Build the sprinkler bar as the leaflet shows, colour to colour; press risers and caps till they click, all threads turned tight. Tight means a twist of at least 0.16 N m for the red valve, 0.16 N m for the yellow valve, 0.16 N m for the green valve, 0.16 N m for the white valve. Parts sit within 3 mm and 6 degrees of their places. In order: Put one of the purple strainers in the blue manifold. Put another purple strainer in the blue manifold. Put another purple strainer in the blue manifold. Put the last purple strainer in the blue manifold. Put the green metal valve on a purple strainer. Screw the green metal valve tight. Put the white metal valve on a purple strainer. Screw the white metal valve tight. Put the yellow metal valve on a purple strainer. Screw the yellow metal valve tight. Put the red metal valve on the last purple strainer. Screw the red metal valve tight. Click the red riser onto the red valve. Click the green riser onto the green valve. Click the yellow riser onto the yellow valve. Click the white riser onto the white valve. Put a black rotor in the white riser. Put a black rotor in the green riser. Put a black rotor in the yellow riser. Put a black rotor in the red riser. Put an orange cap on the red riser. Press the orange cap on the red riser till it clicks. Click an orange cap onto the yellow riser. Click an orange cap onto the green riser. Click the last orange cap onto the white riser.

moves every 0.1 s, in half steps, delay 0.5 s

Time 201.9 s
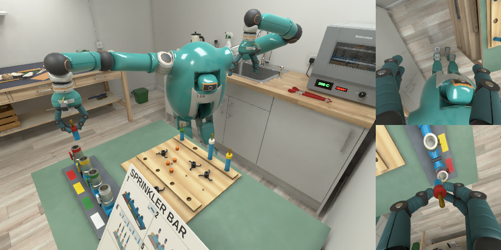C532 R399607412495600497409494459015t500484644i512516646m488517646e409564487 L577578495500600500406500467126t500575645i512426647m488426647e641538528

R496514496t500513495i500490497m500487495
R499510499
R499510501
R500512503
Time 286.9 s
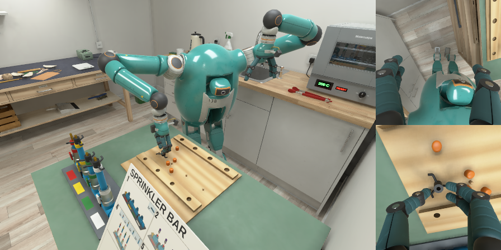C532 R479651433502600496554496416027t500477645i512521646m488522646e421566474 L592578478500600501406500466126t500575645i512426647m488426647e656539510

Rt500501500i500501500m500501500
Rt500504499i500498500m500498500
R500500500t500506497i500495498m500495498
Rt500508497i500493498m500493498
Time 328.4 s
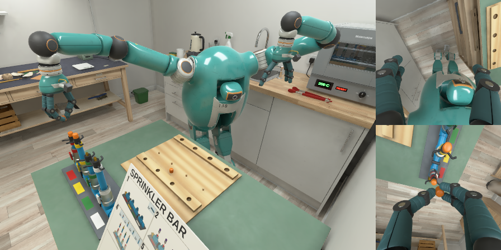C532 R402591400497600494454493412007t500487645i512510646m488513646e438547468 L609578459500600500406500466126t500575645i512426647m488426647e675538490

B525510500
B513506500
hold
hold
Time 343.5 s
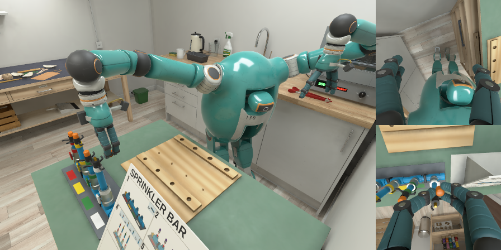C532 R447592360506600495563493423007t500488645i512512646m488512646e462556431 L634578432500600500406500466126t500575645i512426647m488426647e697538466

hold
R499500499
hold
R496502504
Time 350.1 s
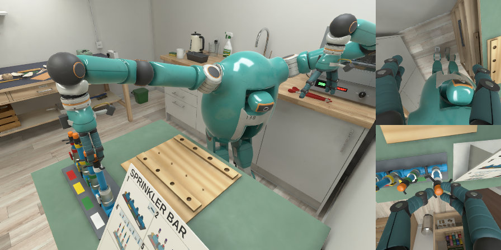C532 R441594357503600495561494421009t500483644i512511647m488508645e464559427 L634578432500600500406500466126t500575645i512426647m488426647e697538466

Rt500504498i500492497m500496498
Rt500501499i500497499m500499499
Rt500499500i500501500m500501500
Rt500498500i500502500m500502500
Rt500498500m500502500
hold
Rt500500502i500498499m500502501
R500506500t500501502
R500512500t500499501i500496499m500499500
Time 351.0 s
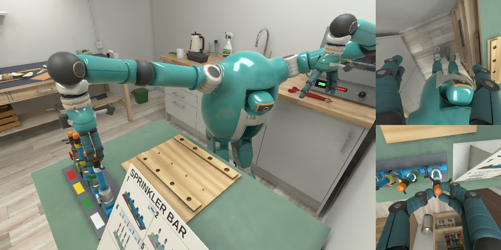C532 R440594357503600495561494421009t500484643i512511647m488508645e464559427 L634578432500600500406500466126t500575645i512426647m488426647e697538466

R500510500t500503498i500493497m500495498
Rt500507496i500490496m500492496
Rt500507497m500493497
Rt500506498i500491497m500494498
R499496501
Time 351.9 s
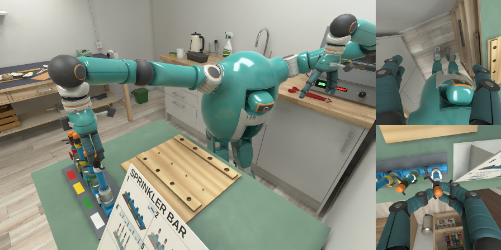C532 R441596357503600495561494421006t500485643i512509646m488507645e463559428 L634578432500600500406500466126t500575645i512426647m488426647e697538466

hold
hold
Rt500505498i500493497m500495498
R499498501t500502499i500497499m500498499
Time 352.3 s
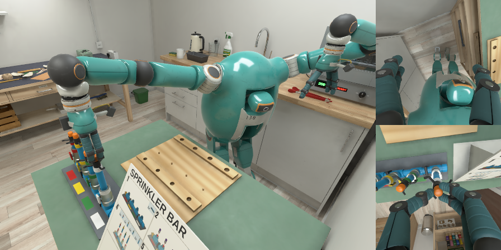C532 R441596357503600495561494421006t500485644i512509646m488507645e464559428 L634578432500600500406500466126t500575645i512426647m488426647e697538466

Rt500499500i500501500m500501500
Rt500498500i500502500m500502500
Rt500497500i500503500m500503500
R499500501t500495500i500504500m500504500
Rt500496501i500508499m500510500
Rt500499501i500509499m500511500
R501496499t500500501i500506499m500507500
R501476499i500502500
R505458503t500495500i500504500m500505500
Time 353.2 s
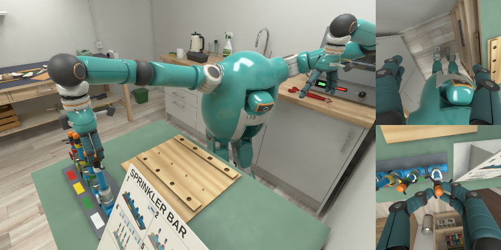C532 R440595358503600495561494421012t500482644i512513647m488510646e464559428 L634578432500600500406500466126t500575645i512426647m488426647e697538466

R527454524501500501500t500486500i500512500m500513500
R554462546504500504500t500482500i500517500m500517500
R567474561505500503500
R571486562504500502500m500508500
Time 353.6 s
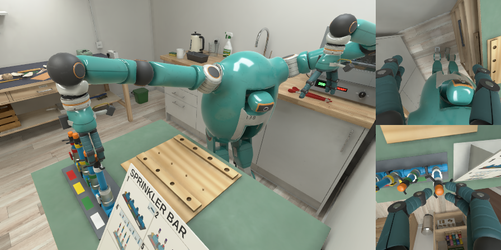C532 R440593358503600495561494421024t500480645i512521646m488520646e464559427 L634578432500600500406500466126t500575645i512426647m488426647e697538466

R567494558504500502500e490460567
R561498551506500500500e494472551
R546500537504500499500
R531498529503502500500
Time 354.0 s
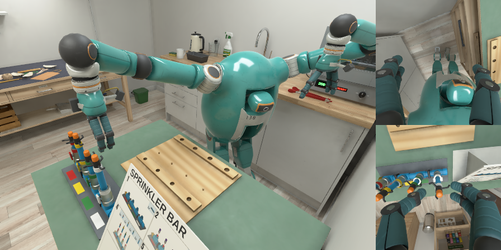C532 R450585366500600497561497421054t500464645i512535646m488535646e461552438 L633578432500600500406500466126t500575645i512426647m488426647e697538466

R516502515
hold
hold
R500500500
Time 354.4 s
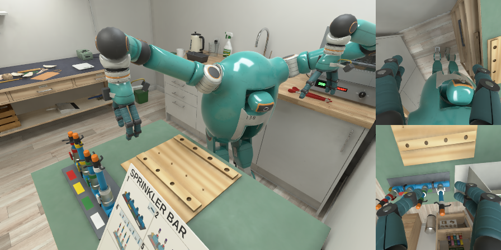C532 R462584376499600499562500421060t500461645i512538646m488538646e459545448 L634578432500600500406500466126t500575645i512426647m488426647e697538465

R499500499t500504500i500496500m500496500
R488500487t500512500i500488500m500488500
R478502472499498499500
R466504455497498497500t500512500i500488500m500488500
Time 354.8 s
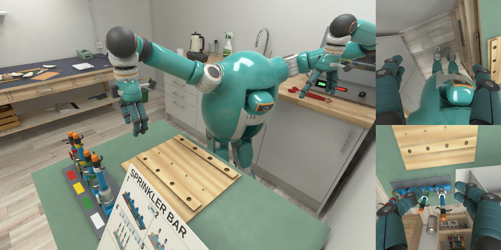C532 R465584379498600500561501421060t500461645i512538646m488538646e459543452 L634578432500600500406500466126t500575645i512426647m488426647e697538466

R457506445495500497500t500511500i500489500m500488500
R453506440495500497500t500504500i500498500m500497500
R452506443496500498500t500515495i500488497m500488497
R458506449496500498500t500503500i500496500m500496500
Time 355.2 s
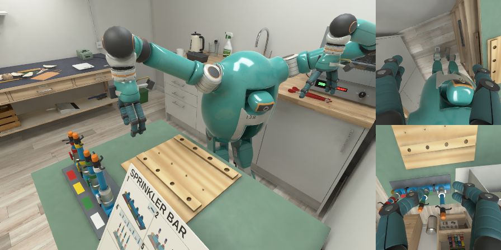C532 R463584377499600500561501421047t500468645i512532646m488532646e459544450 L634578432500600500406500466126t500575645i512426647m488426647e697538466

R466504455496500498500t500511496i500491497m500490497
R474502467t500496502i500501501m500501501
R483502478t500506498i500495499m500495499
R491502490t500494503i500503502m500504502
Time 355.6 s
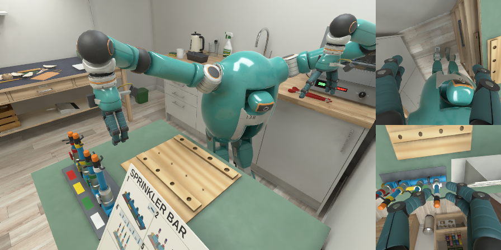C532 R452585364502600497561496421023t500480644i512521646m488520646e461553435 L634578432500600500406500466126t500575645i512426647m488426647e697538466

R497500497500500500500t500496502
hold
hold
R493510495
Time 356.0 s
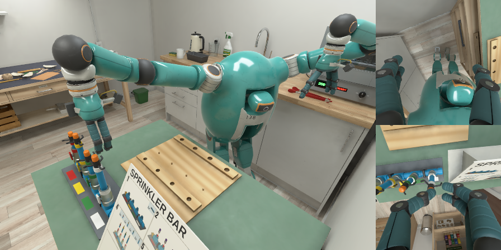C532 R446586356504600495561494421012t500486643i512515645m488514645e467558424 L634578432500600500406500466126t500575645i512426647m488426647e697538466

R486518493499500501500
R486522493
R490520498
R496520498
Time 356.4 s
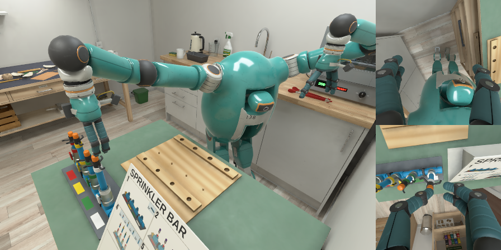C532 R446586356504600495561494421018t500482645i512517646m488517647e467558423 L634578432500600500406500466126t500575645i512426647m488426647e697538466

R499520499
R501526499
R502536496t500497502
R503544492t500494503
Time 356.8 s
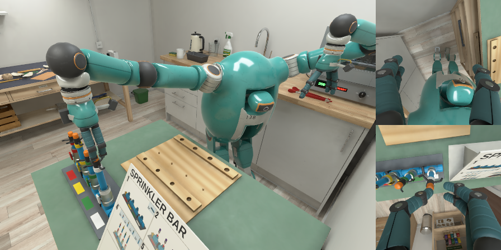C532 R444590354503600495561494421018t500482645i512517646m488517647e467559423 L634578432500600500406500466126t500575645i512426647m488426647e697538466

R507548486t500491505
R507548483t500487507
Rt500484509
R510544481t500482511
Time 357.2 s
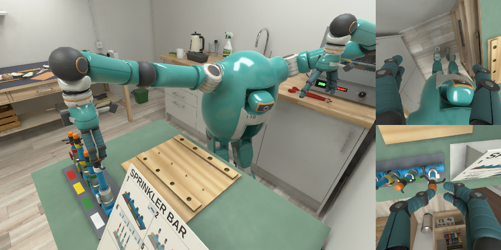C532 R443592356502600494561494421012t500488641i512517646m488517647e465559425 L634578432500600500406500466126t500575645i512426647m488426647e697537466

Rt500479512
R510542481502498496500t500477512
R510530481t500475512
R508516482t500474511
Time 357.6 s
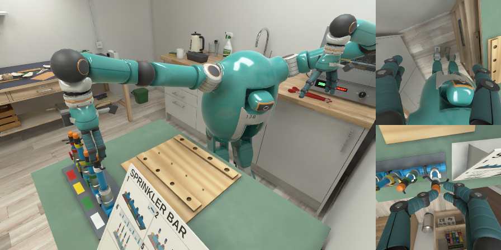C532 R442593357501600494560494421009t500491638i512517646m488517647e465560426 L634578433499600500406500466126t500575645i512426647m488426647e697538466

R507504486t500476509
R500496494
R487498512t500484503
R476504527t500496500
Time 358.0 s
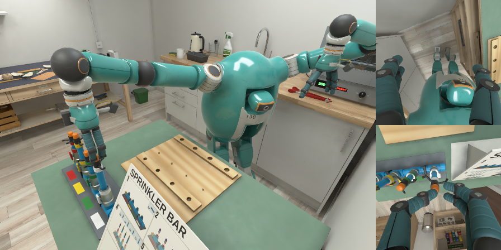C532 R443592356501600494561494421013t500487643i512517646m488517647e465560425 L634578433500600500406500466126t500575645i512426647m488426647e697538466

R483518520t500512496
R497534505t500521495i500497500m500496500
R501530499t500518496i500496500m500495500
R500516497i500496500m500495500
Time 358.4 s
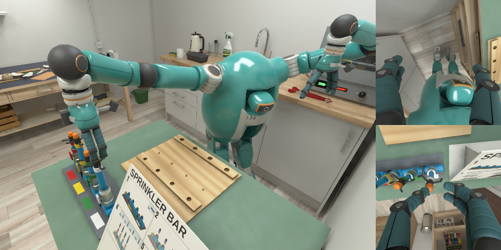C532 R443590355502600495561495421034t500466651i512517646m488517647e467559423 L634578432500600501406500466126t500575645i512426647m488426647e697538466

Rt500503499i500499500m500499500
Rt500505498i500498499m500497499
Rt500508497i500496499m500495498
Rt500506498i500497499m500496499
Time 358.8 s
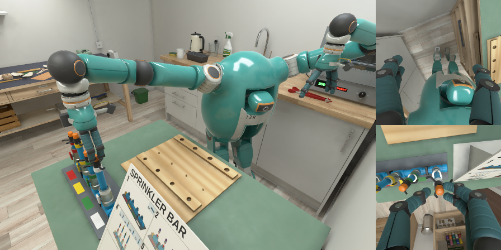C532 R441595358503600495561494421018t500481647i512516646m488516647e464559428 L634577432500600500406500466126t500575645i512426647m488426647e697537466

Rt500506498i500497499m500496499
Rt500507497i500496498m500496498
R500498500t500508497i500495498m500495498
R500494500
R501492499t500508496
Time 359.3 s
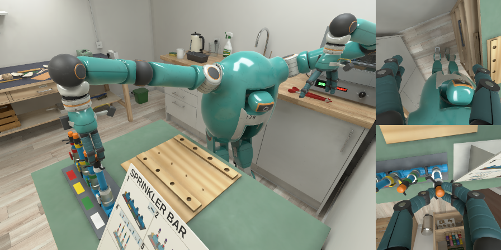C532 R440596358503600495561494421007t500488646i512513646m488512646e463559429 L633577432500600500406500466126t500575645i512426647m488426647e697537466

Rt500510496i500494498m500494498
Rt500511495i500493497
R501496501
hold
Ri500493498
Rt500508497i500495499m500496499
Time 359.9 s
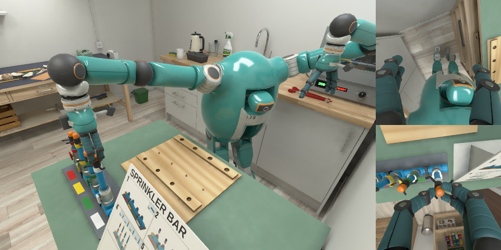C532 R440595358503600495561494421007t500488646i512513646m488511646e463559428 L633578432500600500406500466126t500575645i512426647m488426647e697537466

R503498500t500503499i500498499m500499499
R503500500t500499500i500501500m500501500
Rt500498500i500502500m500502500
R500500500t500497500i500504500m500503500
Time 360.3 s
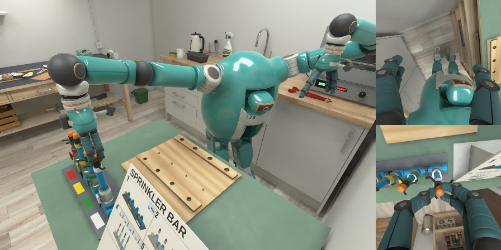C532 R440595358503600495561494421007t500488646i512513646m488511646e463559428 L633577432500600500406500466126t500575645i512426647m488426647e697537466

Rt500496500i500505500m500505500
R500498500t500493499i500506500m500508500
R500478500
R505460506t500497499i500502500m500504500
R530456525501500501500t500491500i500509500m500510500
R554462546504500504500t500483500i500517500m500517500
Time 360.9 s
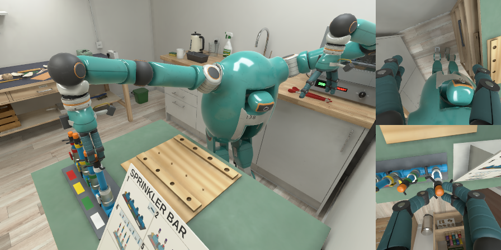C532 R440595358503600494561494421014t500484646i512516646m488514646e463559428 L634578432500600500406500466126t500575645i512426647m488426647e697537466

R566474559504500504500t500484500i500516500m500516500
R573486561505500503500i500511500m500511500e489442582
R569494557e496456565
R559498549506500500500e500466551
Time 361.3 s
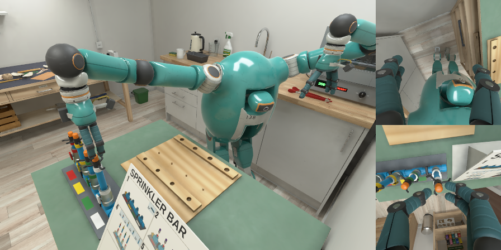C532 R443588360503600495561494421027t500477645i512522646m488522646e463557430 L634578432500600500406500466126t500575645i512426647m488426647e697538466

R544498538e501476537
R531500529
R516502515501500499500
hold
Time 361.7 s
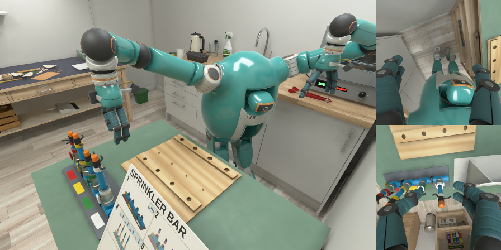C532 R458584373499600498561499421058t500462645i512537647m488537646e460545447 L634578432500600501406500466126t500575645i512426647m488426647e697538465

hold
hold
hold
hold
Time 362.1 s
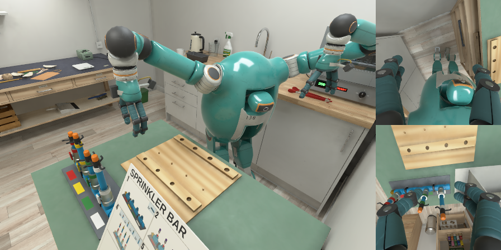C532 R465584380498600499561500421059t500462645i512538647m488538646e460542453 L634578432500600500406500466126t500575645i512426647m488426647e697538466

hold
hold
hold
hold
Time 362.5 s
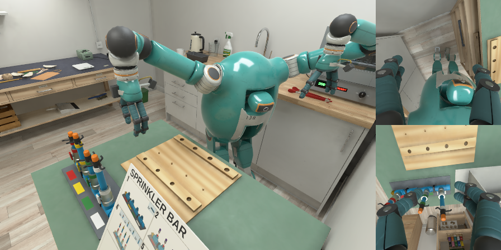C532 R465584380499600500561501421059t500462645i512538647m488538646e460542453 L634578432500600500406500466126t500575645i512426647m488426647e697538466

hold
hold
hold
hold
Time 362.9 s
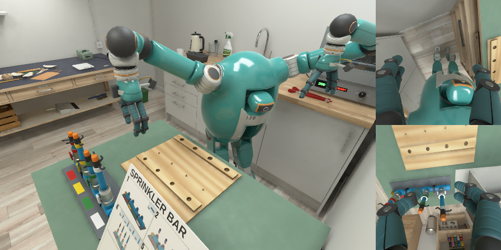C532 R465584380499600500561501421059t500462645i512538647m488538646e460542453 L634578432500600500406500466126t500575645i512426647m488426647e697538466

hold
hold
hold
hold
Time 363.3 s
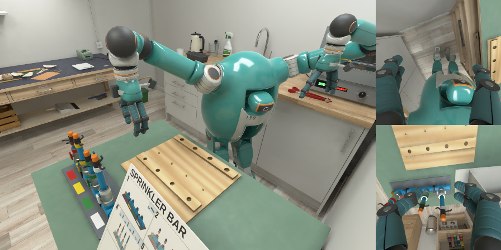C532 R465584380499600500561501421059t500462645i512538647m488538646e460542453 L634578432500600500406500466126t500575645i512426647m488426647e697538466

done
